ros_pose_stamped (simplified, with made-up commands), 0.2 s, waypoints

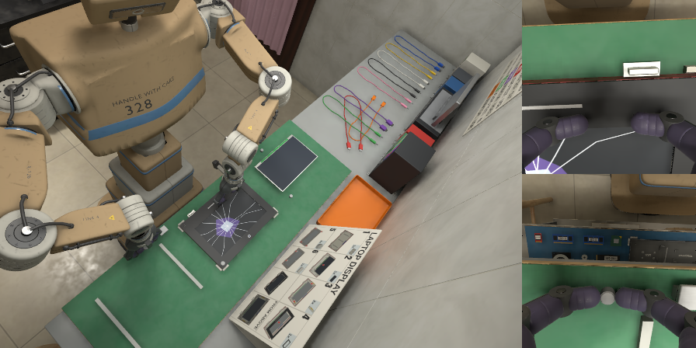R 315 -256 9, 0 0 -100, -1 100 0, 11, tips 0 -15 130, 0 13 131. L 368 51 19, 0 0 -100, -1 100 0, 34, tips 0 26 130, 0 -25 130. Base. Camera 608 -354 1012, -19 48 -85, 73 65 21
right_pose: {position: {x: 0.3153, y: -0.2558, z: 0.0089}, orientation: {x: -0.003, y: 1.000, z: 0.002, w: 0.001}}
right_gripper: {position: 0.0113}
right_thumb: {thumb_x: 0.0000, thumb_y: -0.0152, thumb_z: 0.1303}
right_index: {index_x: 0.0000, index_y: 0.0127, index_z: 0.1312}
left_pose: {position: {x: 0.3678, y: 0.0508, z: 0.0192}, orientation: {x: -0.003, y: 1.000, z: -0.002, w: 0.002}}
left_gripper: {position: 0.0336}
left_thumb: {thumb_x: 0.0000, thumb_y: 0.0257, thumb_z: 0.1297}
left_index: {index_x: 0.0000, index_y: -0.0245, index_z: 0.1303}
base: {forward: 0.0000, left: 0.0000, turn_left: 0.000}

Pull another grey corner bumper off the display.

right_pose: {position: {x: 0.3155, y: -0.2555, z: 0.0124}, orientation: {x: -0.003, y: 1.000, z: 0.002, w: 0.000}}
right_gripper: {position: 0.0274}
right_thumb: {thumb_x: 0.0000, thumb_y: -0.0230, thumb_z: 0.1305}
right_index: {index_x: 0.0000, index_y: 0.0217, index_z: 0.1302}
left_pose: {position: {x: 0.3669, y: 0.0510, z: 0.0110}, orientation: {x: -0.003, y: 1.000, z: 0.001, w: 0.000}}
left_gripper: {position: 0.0626}
left_thumb: {thumb_x: 0.0000, thumb_y: 0.0320, thumb_z: 0.1327}
left_index: {index_x: 0.0000, index_y: -0.0468, index_z: 0.1373}
base: {forward: 0.0001, left: -0.0001, turn_left: 0.000}
